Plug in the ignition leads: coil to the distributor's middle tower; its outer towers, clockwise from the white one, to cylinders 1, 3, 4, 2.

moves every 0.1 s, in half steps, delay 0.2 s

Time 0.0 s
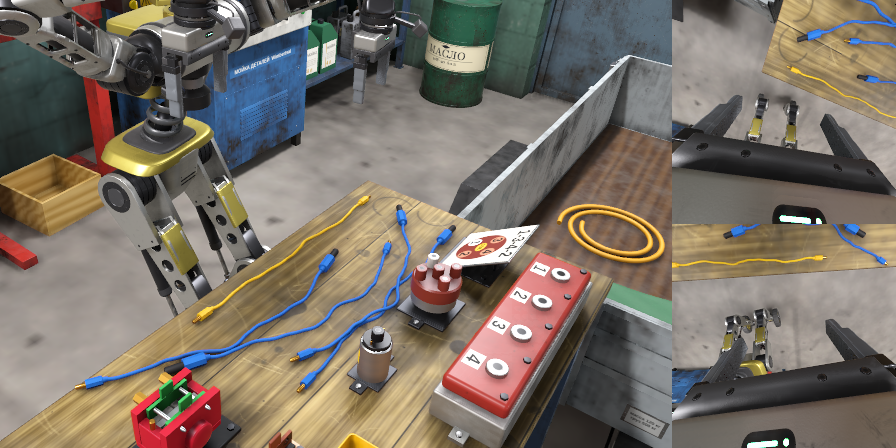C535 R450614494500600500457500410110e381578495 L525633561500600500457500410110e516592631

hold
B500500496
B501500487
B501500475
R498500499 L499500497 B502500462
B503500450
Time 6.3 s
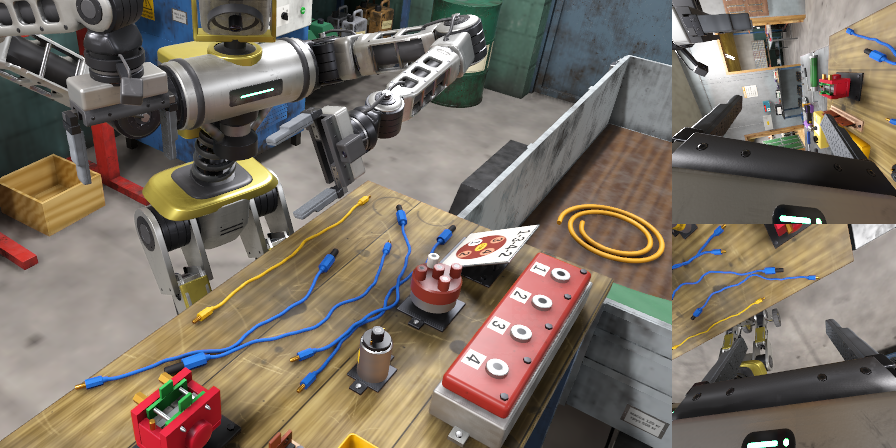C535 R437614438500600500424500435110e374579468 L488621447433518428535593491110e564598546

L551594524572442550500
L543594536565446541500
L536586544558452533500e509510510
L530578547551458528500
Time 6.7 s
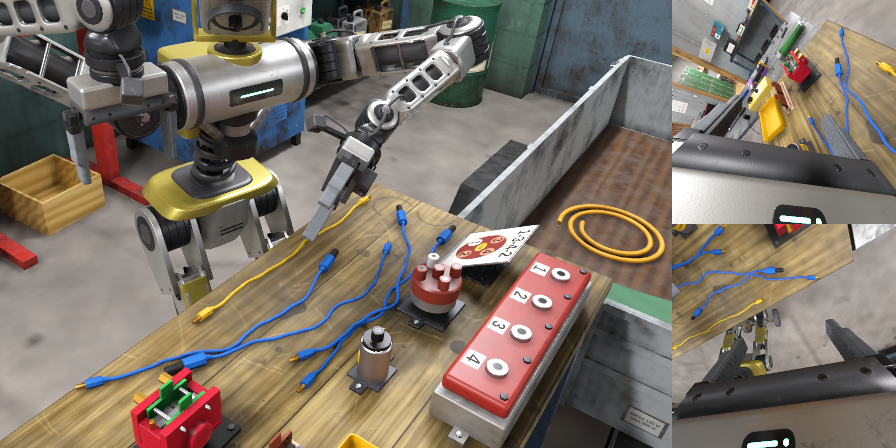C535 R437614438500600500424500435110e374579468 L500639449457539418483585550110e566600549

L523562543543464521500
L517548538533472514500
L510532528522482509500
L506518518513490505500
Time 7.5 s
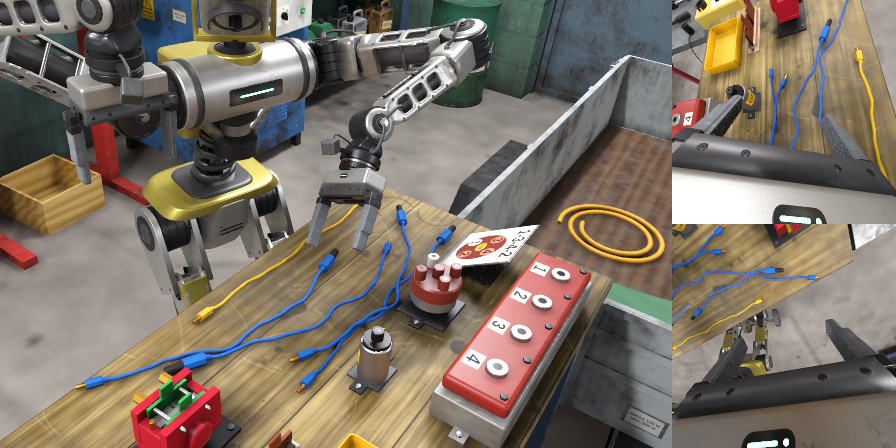C535 R437614438500600500424500435110e374579468 L508660462475569431440545566110e568602552

hold
R502500501500502500500
R506502501502506496500
R513504501501510494500
R519506502502516490500
R527504503504522486500
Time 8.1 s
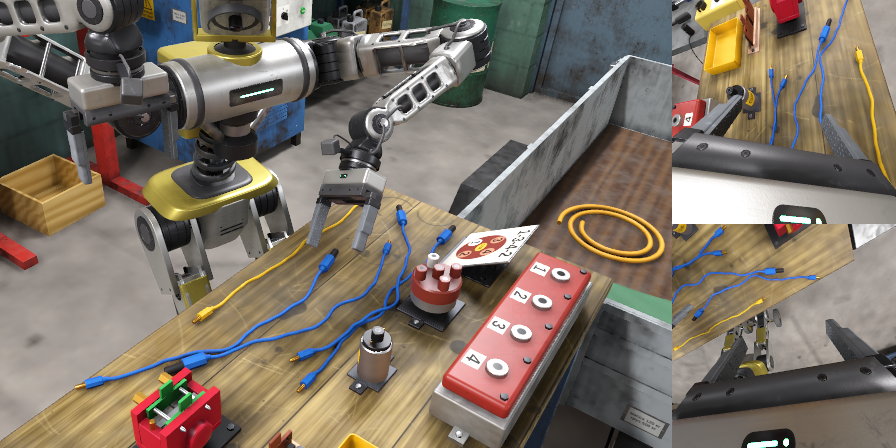C535 R437614438501600500423501437110e374578468 L508661462475568431440545566110e568602551

R533506503505528483500
R540506504509534480500
R546504504512540477500
R550502504515546474500
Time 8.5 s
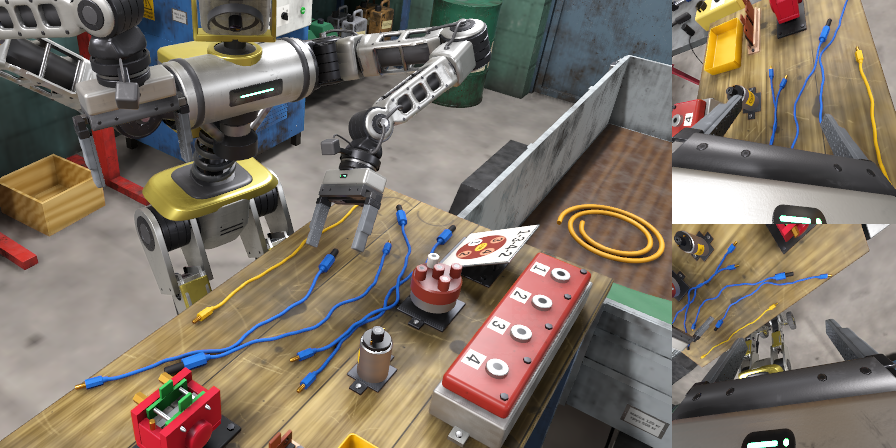C535 R443615438510599502414510450110e374579467 L508661462475568431440545566110e568602551

R554500506519552471500
R559496505523556471500e496498505
R561492504529560469500
R564486503533564468500
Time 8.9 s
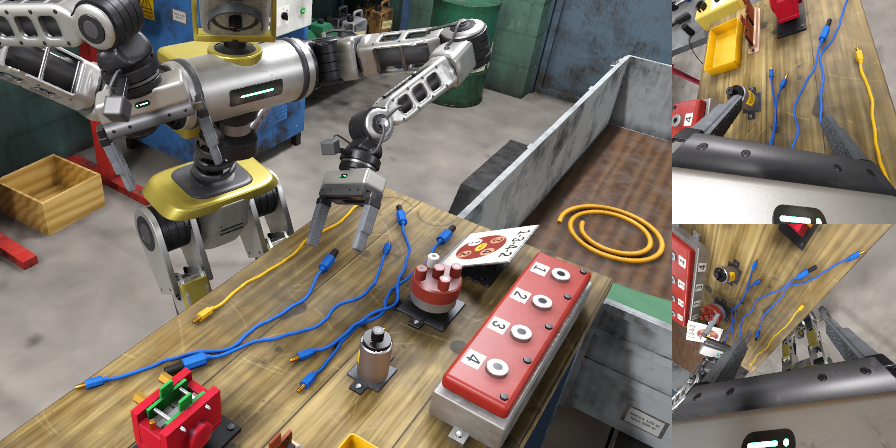C535 R453616439530595505406530482110e373580467 L508661462475568431440545566110e568602551

R564482499540568467500
R562478496547568466500
R560472491552570464500
R556468487557570463500
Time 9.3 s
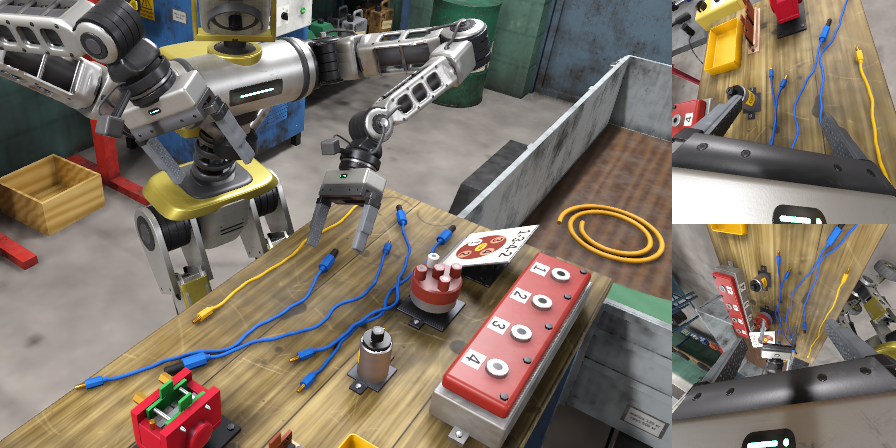C535 R466613439554584507420549534110e373579468 L508661462475568431440545566110e568602551

R552464481563570464500e496506500
R547462477568568464500e494508498
R539460469570566463500e496506498
R533460464573562462500e496504500
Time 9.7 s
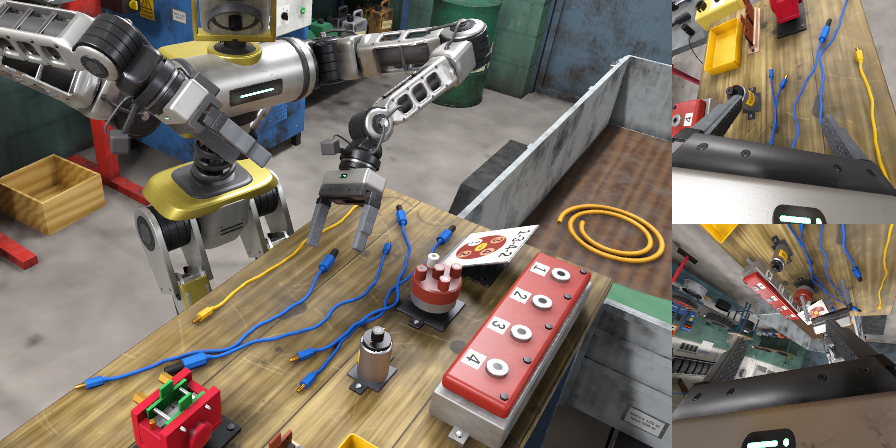C535 R479607437577563504464539585110e373579468 L508661462475568431440545566110e568602551

R524462458576558461500e496504500
R517464455576556461500e496504500
R510466452574552460500e496502500
R502470449572548459500e497502501
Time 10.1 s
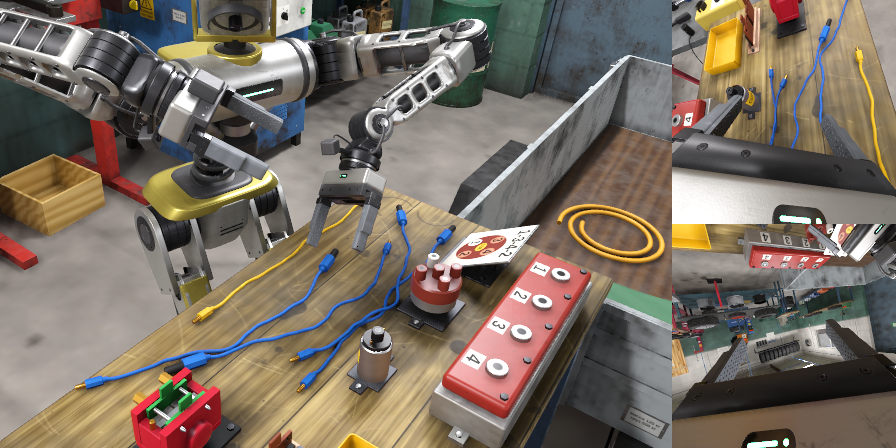C535 R485600430590543494508498600110e372580468 L508661462475568431440545566110e568602551

R496476448567546459500e497502501
R491480450565542460500e497502501
R487482453560536462500e497502501
R485488454552532464500
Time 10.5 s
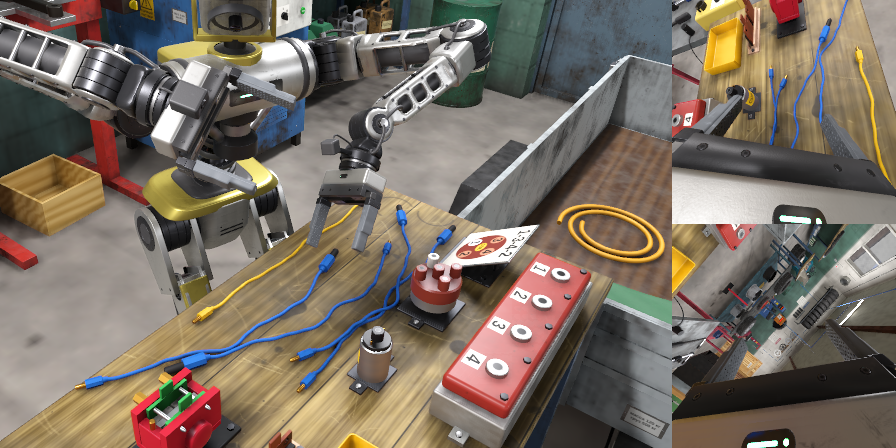C535 R487592418594520474533437570110e372580468 L508661462475568431440545566110e568602551

R483490458547530466500
R481494464542526468500
R481496468536522472500
R484498471530518476500e501496503
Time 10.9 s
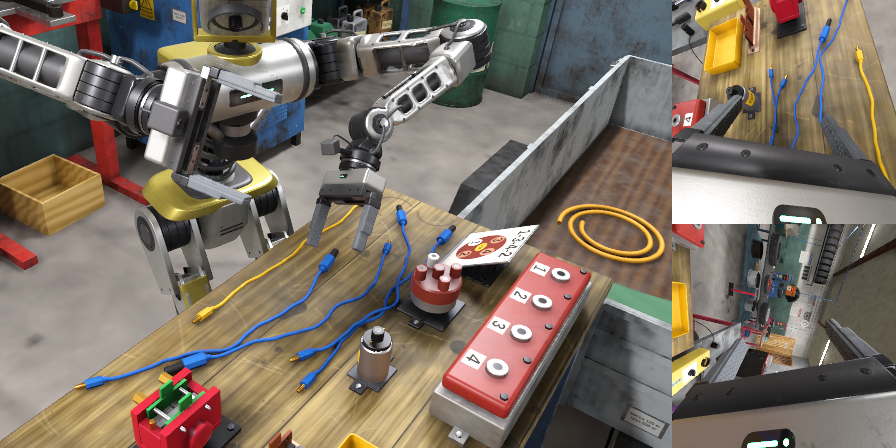C535 R483589409590509456524408530110e371581468 L508661462475568431440545566110e568602551

R485498478523516482500e502492505
R489498485517512486500e501496503
R493500491510508491500
R498502495506502496500
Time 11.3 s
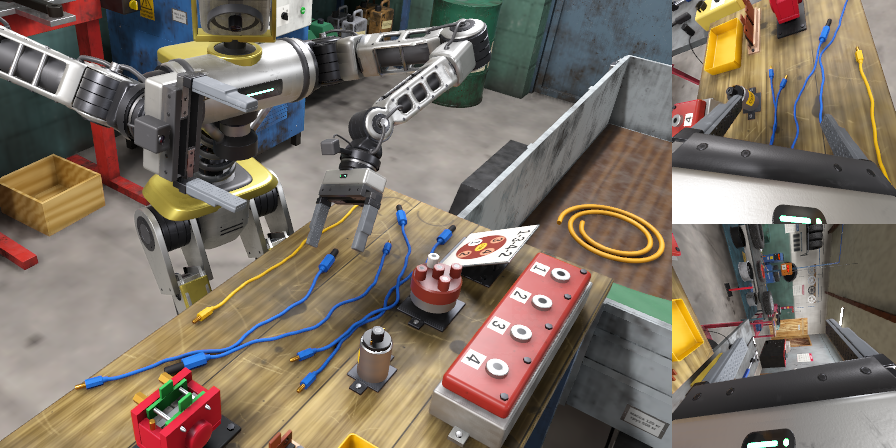C535 R480589403584504446510401508110e371581468 L508661462475568431440545566110e568602551

hold
R500500500500500500500
hold
hold
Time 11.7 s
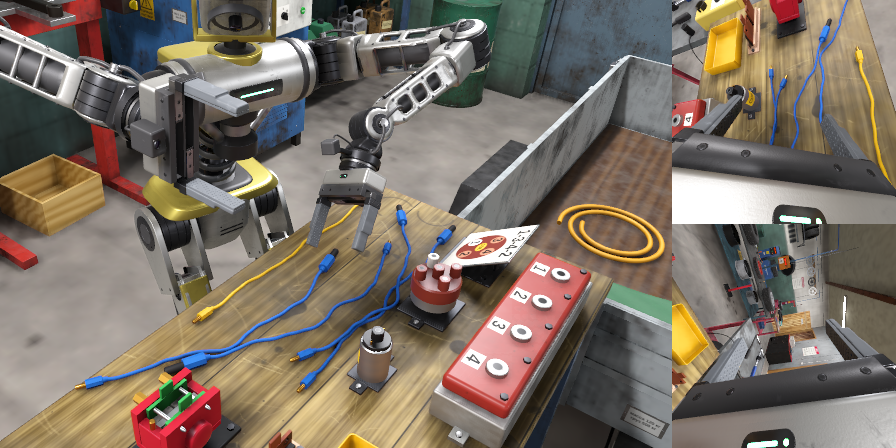C535 R479589402582503443504400501110e371581468 L508661462475568431440545566110e568602551

R498498499
R494498498502502496500
R488494493506506492500
R477492488510508487500
R468490482512512481500
R457492477517514477500
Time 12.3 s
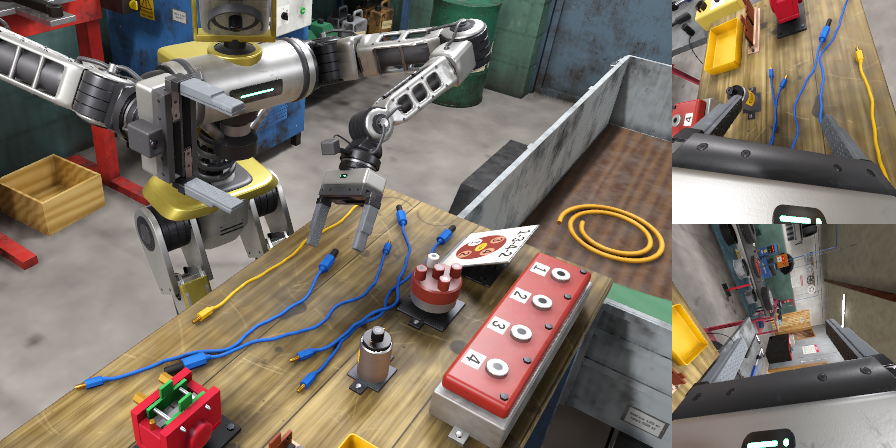C535 R477588401581502441502400499110e370582468 L508661462475568431440545566110e568602551

R451492472519516471500
R445494472524520465500
R443500471528520460500
R441506470531520457500
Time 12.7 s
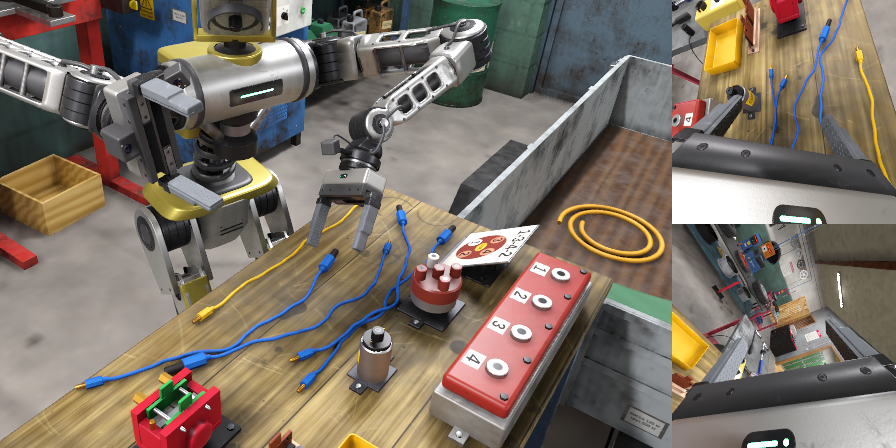C535 R469586396575496434484402488110e365587469 L508661462475568431440545566110e568602551

R443516471537520453500
R447526475541520450500
R458536482543518451500e485564485
R467546486545516452500e491566481
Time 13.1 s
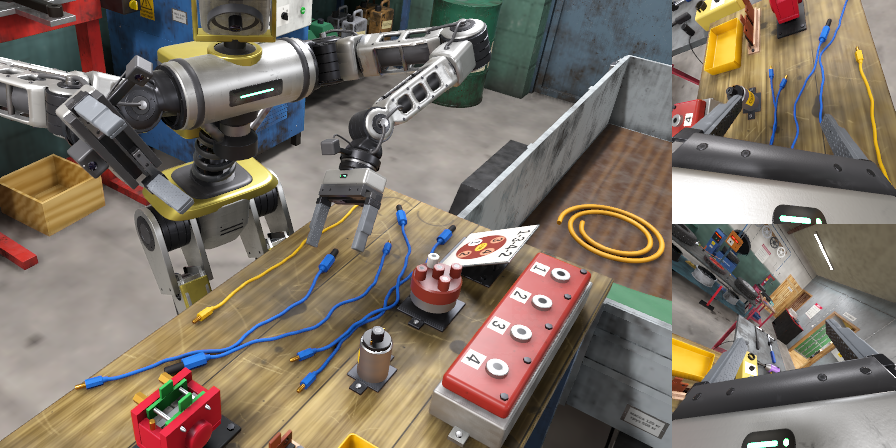C535 R458587391563491423456414474110e360597469 L508661462475568431440545566110e568602552

R479558489546516459500e499560478
R485570489541518474500e507554475
R486584492536520498500e509552473
R483596493531518520500e513542475
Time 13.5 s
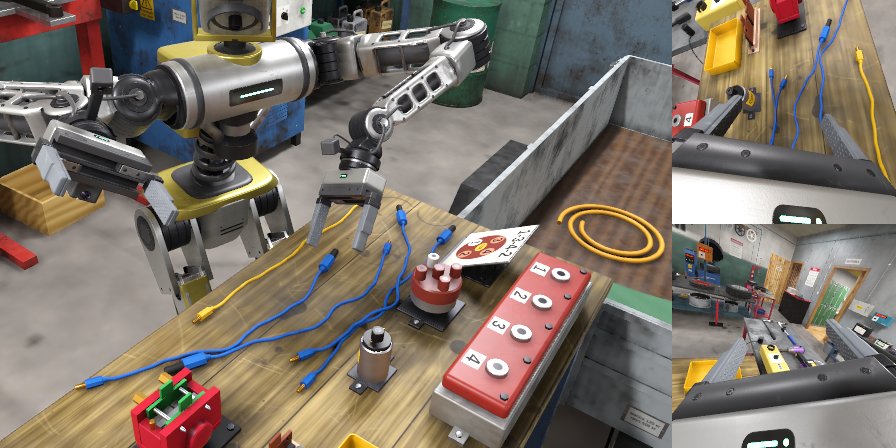C535 R449597387549499413424451458110e358610465 L508661462475568431440545566110e568602551

R484604497530514537500e515534476
R489608506529508549500e518528473
R494606519528502556500e523526473
R496598529529494558500e525520472
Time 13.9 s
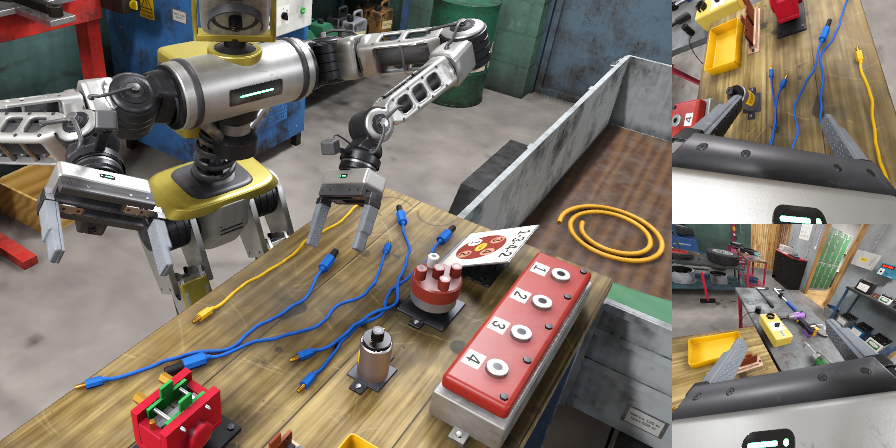C535 R446614386538520410421456457110e360619460 L508660462475568431440545566110e568602551

R497590538531490559500e527514472 Le499500502
R495578543529484560500e529508473
R492570549528480566500e530500471 Le498500499
R487562551526476566500e533496475
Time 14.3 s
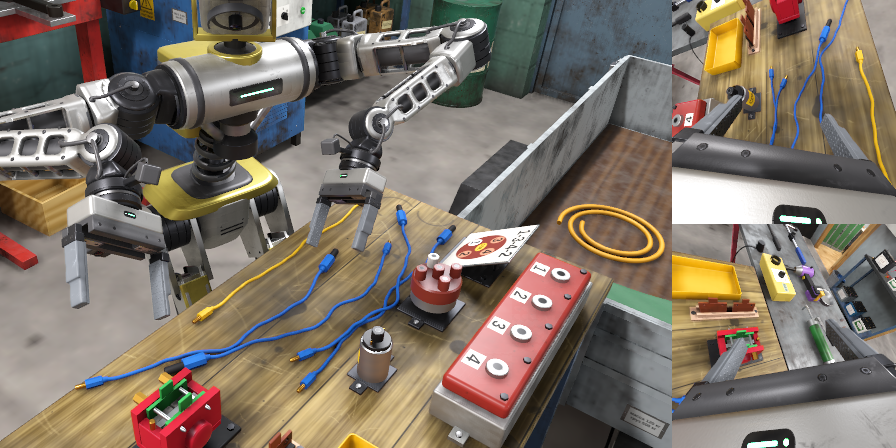C535 R445635390524551418443439445110e365623455 L508660462475568431440545566110e568602551

R480548548525474565500e527488477 Le498500499
R474540545525474563500e527484483
R470526539522474560500e522484485
R469518537522476555500e521482487
